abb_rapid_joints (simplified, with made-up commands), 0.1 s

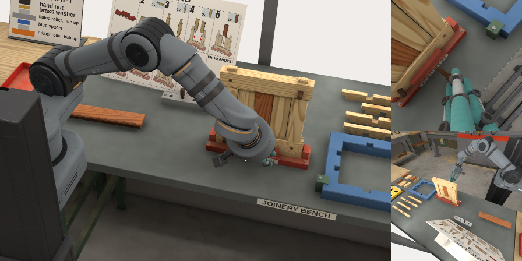R joints 1 100 51 79 -115 -65 75, 298 -500 902, 58 -20 -79, -18 -98 11, 16. Torso joints 728. Base. Camera -828 -593 1914, 74 18 -64, 26 -97 3
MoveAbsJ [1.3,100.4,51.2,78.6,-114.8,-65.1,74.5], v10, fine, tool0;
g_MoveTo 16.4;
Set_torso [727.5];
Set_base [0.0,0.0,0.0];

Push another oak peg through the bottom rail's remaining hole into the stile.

MoveAbsJ [15.6,86.6,57.7,72.3,-111.8,-73.3,88.2], v600, fine, tool0;
g_MoveTo 14.5;
Set_base [0.0,0.1,0.0];
